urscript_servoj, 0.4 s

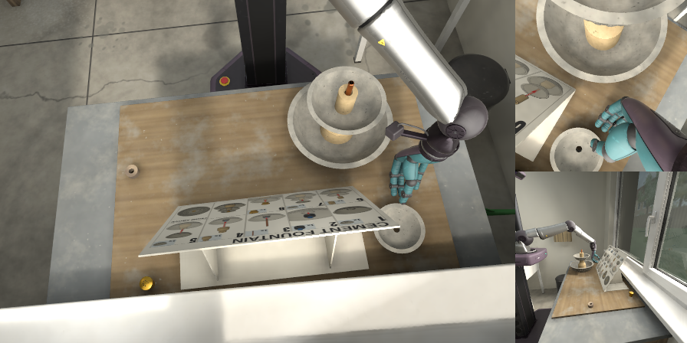R joints -21 74 31 52 -49 62 -122, 648 303 62, 72 -13 -68, -69 -7 -72, 20, tips 15 29 125, 21 64 125, 4 64 126, -13 65 122, -27 67 110. Torso joints 743. Base. Camera 876 31 871, -34 -5 -94, 2 100 -6
servoj([-0.3645, 1.2968, 0.5477, 0.9102, -0.8574, 1.0841, -2.1333])
rq_move(201)
set_thumb([0.015, 0.029, 0.125])
set_index([0.021, 0.064, 0.125])
set_middle([0.004, 0.064, 0.126])
set_ring([-0.013, 0.065, 0.122])
set_little([-0.027, 0.067, 0.110])
set_torso([0.743])
set_base([0.000, 0.000, 0.0000])

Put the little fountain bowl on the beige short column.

servoj([-0.3754, 1.3877, 0.5426, 0.7757, -0.8558, 1.0953, -2.1966])
set_index([0.021, 0.064, 0.126])
set_ring([-0.013, 0.066, 0.122])
set_little([-0.027, 0.067, 0.109])
